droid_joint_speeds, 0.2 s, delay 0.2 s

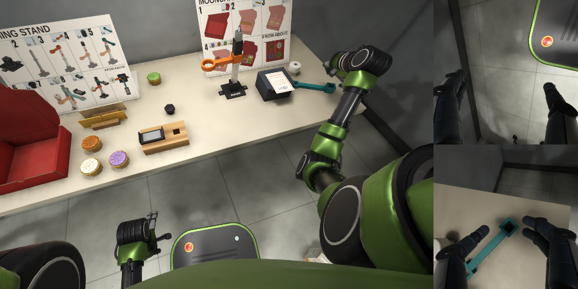R joints 36 33 101 26 -83 113, 632 -595 898, 35 -48 -80, -87 -48 -9, 55, tips 0 -37 145, 12 36 146, -12 35 146. L joints 3 -43 129 0 -103 0, 213 227 563, 39 2 -92, -92 -4 -39, 126, tips 0 75 145, 12 -74 147, -12 -74 147. Torso joints 416. Camera 98 -12 1406, 50 -8 -86, -16 -99 0

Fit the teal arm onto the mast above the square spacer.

[-0.32, 0.11, -0.26, -1.09, 0.16, 0.81, 0.56, 0.000, 0.000, 0.000, 0.000, 0.000, 0.000, 0.000, 0.000, 0.000, 0.00, 0.00, 0.00, 0.00, 0.00, 0.00, 0.00, 0.000, 0.000, 0.000, 0.000, 0.000, 0.000, 0.000, 0.000, 0.000, 0.000]
